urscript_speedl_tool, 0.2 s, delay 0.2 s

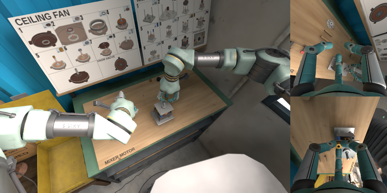R 104 552 378, -1 100 -3, -4 -3 -100, 14, tips 0 -15 146, 13 7 146, -13 8 146. L -94 488 308, -9 67 73, -12 -74 66, 35, tips 0 25 147, 22 -13 146, -22 -13 147. Base. Camera 683, -1 82 58, 100 1 0

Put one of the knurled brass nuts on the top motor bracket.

speedl(in_tool([0.000, 0.000, 0.000, 0.00, 0.00, 0.00]), a=5) # right
rq_move(233) # right
set_thumb([0.000, -0.036, 0.015]) # right
set_index([0.046, 0.030, 0.023]) # right
set_middle([-0.047, 0.030, 0.025]) # right
speedl(in_tool([0.000, 0.000, 0.000, 0.00, 0.00, 0.00]), a=5) # left
rq_move(193) # left
set_thumb([0.000, 0.000, 0.000]) # left
set_index([0.000, 0.000, 0.000]) # left
set_middle([0.000, 0.000, 0.000]) # left
set_base([0.000, 0.000, 0.00])
